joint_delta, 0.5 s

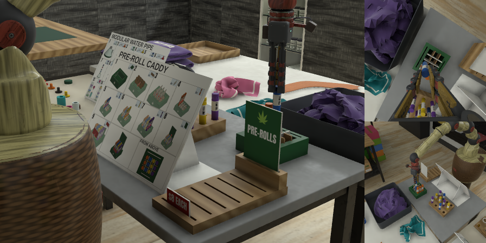R joints -11 43 17 63 0 57 -124, 766 137 192, 1 -1 -100, -71 -70 0, 20. Torso joints 330. Base. Camera -61 -1024 598, 39 85 -35, 91 -42 0

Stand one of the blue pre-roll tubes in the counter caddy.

R496508503497491491509494
